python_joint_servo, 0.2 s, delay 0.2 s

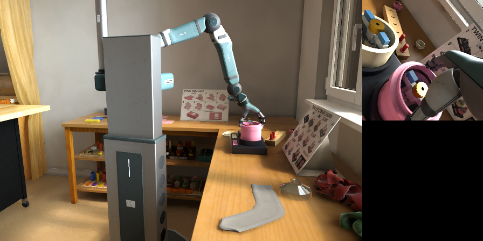R joints 58 60 104 -21 1, 373 -469 899, 2 0 -100, 51 -86 1, 96, tips 15 -20 119, 21 110 122, 4 109 124. Torso joints 815. Base. Camera -1208 -652 1224, 92 35 -19, 35 -93 -1
arm.servo_j([1.010, 1.048, 1.810, -0.369, 0.026])
arm.gripper.move(0.096)
arm.move_thumb(0.015, -0.020, 0.119)
arm.move_index(0.021, 0.110, 0.122)
arm.move_middle(0.004, 0.109, 0.124)
torso.move(0.815)
base.move(0.000, 0.000, 0.000)

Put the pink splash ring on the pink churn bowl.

arm.servo_j([1.010, 1.073, 1.798, -0.387, 0.032])
arm.move_thumb(0.013, -0.012, 0.121)
arm.move_index(0.021, 0.099, 0.125)
arm.move_middle(0.005, 0.099, 0.126)
